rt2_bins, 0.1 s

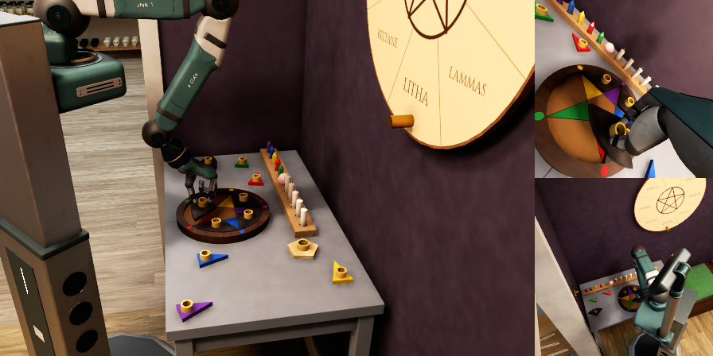R 286 -162 89, -4 3 -100, 79 -62 -5, 10, tips 15 30 124, 15 66 125, 7 45 63. Base. Camera -519 -1061 782, 68 56 -46, 64 -77 1

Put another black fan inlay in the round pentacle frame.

0 130 138 123 127 128 138 255 128 128 128 128 128 128 128 128 128 128 128 128
